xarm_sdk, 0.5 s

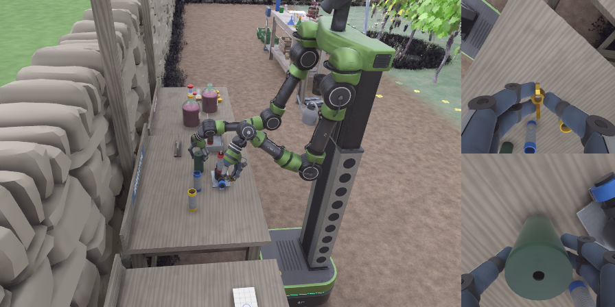R 623 -214 913, 0 0 -100, -86 52 0, 52, tips 0 -36 146, 12 34 147, -12 34 147. L 482 204 1088, 0 0 -100, 84 54 0, 5, tips 0 14 144, 12 -9 146, -12 -7 146. Base. Camera 648 1375 2016, -11 -82 -56, -99 11 4
right.set_servo_cartesian([622.5, -214.1, 912.8, 179.9, 0.2, -121.2])
right.set_gripper_position(354)
right.move_thumb(0.0, -35.5, 146.0)
right.move_index(11.5, 34.5, 146.8)
right.move_middle(-11.5, 33.7, 147.0)
left.set_servo_cartesian([482.2, 203.8, 1087.7, -179.8, -0.1, 122.8])
left.set_gripper_position(33)
left.move_thumb(0.0, 13.7, 144.4)
left.move_index(11.5, -9.4, 146.0)
left.move_middle(-11.5, -7.2, 145.6)
base.move(0.0, 0.0, 0.0)

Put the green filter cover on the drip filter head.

right.set_servo_cartesian([622.6, -213.9, 930.8, 179.9, 0.2, -121.2])
right.set_gripper_position(233)
right.move_thumb(0.0, -12.1, 138.8)
right.move_index(11.5, 15.1, 142.5)
right.move_middle(-11.5, 14.3, 142.7)
left.set_servo_cartesian([482.2, 203.7, 1087.8, -179.8, -0.1, 122.8])
left.set_gripper_position(0)
left.move_thumb(0.0, 2.5, 140.0)
left.move_index(11.5, 3.0, 140.6)
left.move_middle(-11.5, -1.8, 143.3)
base.move(0.1, 0.0, 0.0)
